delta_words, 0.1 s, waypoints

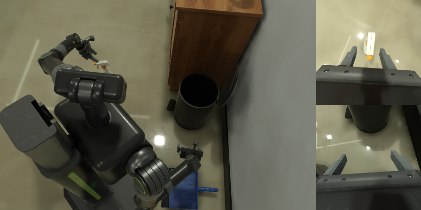R 236 1390 456, 7 76 64, 99 4 -15, 110. L -351 1331 1042, 45 88 12, 26 0 -97, 56. Camera 1649, 4 89 46, 100 -4 0

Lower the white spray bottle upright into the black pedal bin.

R up 1 tipaway 0 L right 6 down 10 near 2
